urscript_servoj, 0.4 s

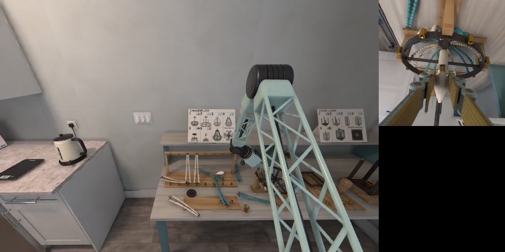R joints 8 50 108 -81 52 153, 769 -373 201, 0 -78 -62, 100 -1 2, 31. Torso joints 166. Base. Camera 72 209 881, 91 -1 -42, -1 -100 0
servoj([0.1468, 0.8704, 1.8824, -1.4062, 0.8991, 2.6708])
rq_move(210)
set_torso([0.166])
set_base([0.000, 0.000, 0.0000])

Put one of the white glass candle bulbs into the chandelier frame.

servoj([0.1480, 0.8852, 1.8807, -1.4179, 0.8955, 2.6874])
rq_move(218)
